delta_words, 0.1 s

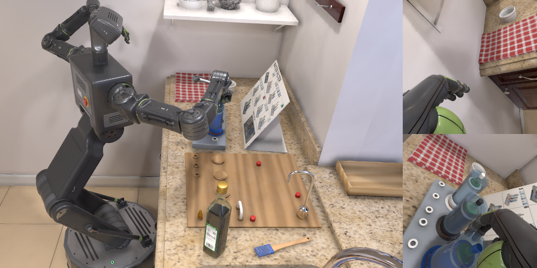R 130 864 1458, 0 100 0, 26 0 97, 52, tips 15 14 124, 24 81 125, 6 81 125, -10 40 63, -21 39 58. L -389 771 1907, 1 100 0, -83 0 -55, 96, tips 15 12 123, 21 -106 124, 4 -106 125, -13 -107 122, -28 -104 102. Base. Camera 1022, 4 57 82, 100 -7 0

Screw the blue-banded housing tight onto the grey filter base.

R up 1 cw 22 close 15t502520497i499489499m499488498r500500498l501500499 L right 0 tipaway 0 B500500500
